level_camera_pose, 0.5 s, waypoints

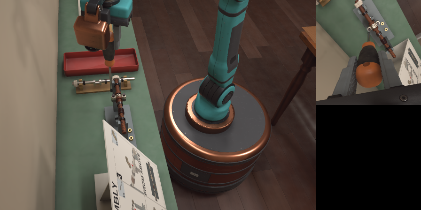R -87 486 627, 0 100 0, 98 0 -19, 31. Camera 1684, 6 75 66, 100 -8 0
R478622407500600500598500481031

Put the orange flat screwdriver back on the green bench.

R472629403500600500564500423000
